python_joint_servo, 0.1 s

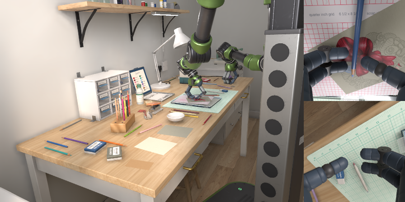R joints 13 -10 114 -40 -96 -105, 380 -361 820, 0 0 -100, 9 100 0, 17, tips 0 -18 129, 12 17 130, -12 17 130. L joints -35 31 49 32 -105 54, 474 -122 756, 0 -1 -100, -95 -30 0, 17, tips 0 18 129, 12 -16 130, -12 -16 130. Torso joints 630. Base. Camera -493 996 1188, 75 -60 -28, -63 -77 -6
right.servo_j([0.222, -0.174, 1.995, -0.694, -1.680, -1.835])
right.gripper.move(0.017)
right.move_thumb(0.000, -0.018, 0.129)
right.move_index(0.012, 0.017, 0.130)
right.move_middle(-0.012, 0.017, 0.130)
left.servo_j([-0.608, 0.549, 0.862, 0.558, -1.836, 0.941])
left.gripper.move(0.017)
left.move_thumb(0.000, 0.018, 0.129)
left.move_index(0.012, -0.016, 0.130)
left.move_middle(-0.012, -0.016, 0.130)
torso.move(0.630)
base.move(0.000, 0.000, 0.000)

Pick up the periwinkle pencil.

left.servo_j([-0.612, 0.550, 0.865, 0.555, -1.843, 0.951])
left.gripper.move(0.012)
left.move_thumb(0.000, 0.014, 0.130)
left.move_index(0.012, -0.012, 0.130)
left.move_middle(-0.012, -0.012, 0.130)
